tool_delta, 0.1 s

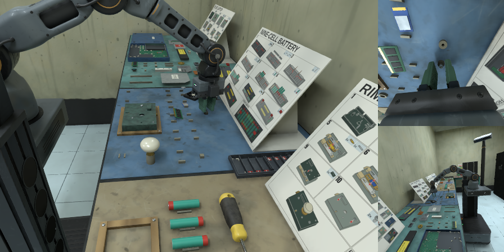R 78 394 798, 0 100 0, 91 0 40, 20. Base. Camera 1225, 2 51 86, 100 -4 0

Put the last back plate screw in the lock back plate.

R500500506 B500500500
